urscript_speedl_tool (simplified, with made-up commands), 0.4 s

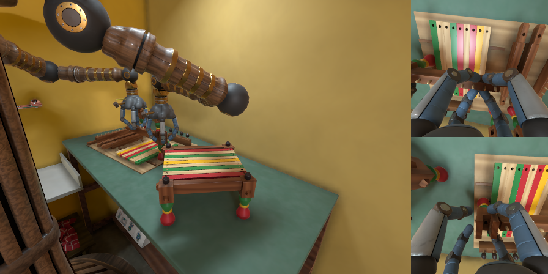R -204 384 950, 0 100 0, -21 0 98, 59, tips 0 -35 178, 39 -2 180, -2 43 179, -34 0 178. L -381 374 1077, 3 100 -4, -96 2 -26, 24, tips 0 22 175, 18 8 174, -4 -21 174, -20 -8 174. Base. Camera 517, 1 37 93, 100 -3 0

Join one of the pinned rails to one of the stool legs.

right: speedl(in_tool([0.000, 0.000, 0.000, 0.00, 0.00, 0.00]), a=5)
right: rq_move(231)
right: set_thumb([0.000, 0.048, -0.025])
right: set_index([-0.076, 0.002, -0.050])
right: set_middle([0.003, -0.074, -0.047])
right: set_ring([0.067, 0.003, -0.041])
left: speedl(in_tool([0.000, 0.000, 0.000, 0.00, 0.00, 0.00]), a=5)
left: rq_move(244)
left: set_thumb([0.000, 0.000, 0.000])
left: set_index([0.000, 0.000, 0.000])
left: set_middle([0.000, 0.000, 0.000])
left: set_ring([0.000, 0.000, 0.000])
set_base([0.000, 0.000, 0.000])
